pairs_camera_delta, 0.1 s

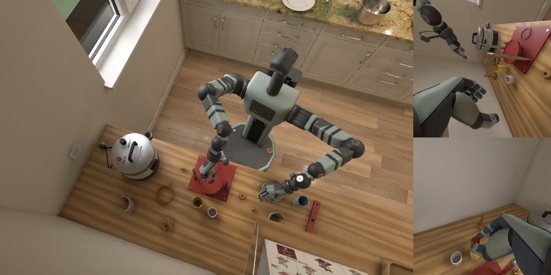R 18 213 1200, 28 83 48, -94 34 -4, 5, tips 13 26 104, 13 49 105, 6 38 53, -8 36 47. L 296 298 1219, -24 76 60, 97 24 8, 44, tips 13 -10 104, 18 -67 105, 3 -67 105, -10 -68 102. Base. Camera 1527, 0 -38 -93

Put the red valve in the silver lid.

R: position x=-6 y=+0 z=+2 rotation rx=+0.0 ry=+0.2 rz=-0.1 grip=-5 thumb thumb_x=+3 thumb_y=+26 thumb_z=-11 index index_x=+5 index_y=-24 index_z=-12 middle middle_x=+0 middle_y=+0 middle_z=+0 ring ring_x=+0 ring_y=+0 ring_z=+0 | L: position x=-5 y=+0 z=+0 rotation rx=+0.0 ry=+0.2 rz=-0.1 grip=-1 thumb thumb_x=+0 thumb_y=+0 thumb_z=+0 index index_x=+0 index_y=+0 index_z=+0 middle middle_x=+0 middle_y=+0 middle_z=+0 ring ring_x=+0 ring_y=+0 ring_z=+0 | base forward=+10 left=-28 turn_left=+0.3
